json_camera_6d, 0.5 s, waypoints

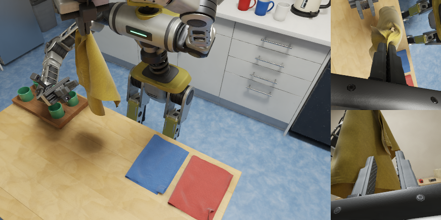R -316 -78 847, 71 -11 -70, -50 62 -60, 29. L -207 -206 646, -23 38 89, 85 -38 38, 2. Base. Camera 1691, 1 -69 -72
{"right": {"position": [-0.316, -0.078, 0.847], "rotation": [-0.499, -0.778, -0.383, -0.503, 0.619, -0.603], "gripper": 0.029}, "left": {"position": [-0.207, -0.206, 0.646], "rotation": [-0.481, -0.844, 0.236, 0.846, -0.376, 0.379], "gripper": 0.002}, "base": [0.000, 0.000, 0.000]}

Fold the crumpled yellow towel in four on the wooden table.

{"right": {"position": [-0.312, -0.084, 0.844], "rotation": [-0.521, -0.776, -0.355, -0.509, 0.616, -0.601], "gripper": 0.029}, "left": {"position": [-0.206, -0.211, 0.641], "rotation": [-0.483, -0.843, 0.236, 0.845, -0.378, 0.379], "gripper": 0.000}, "base": [0.000, 0.000, 0.000]}
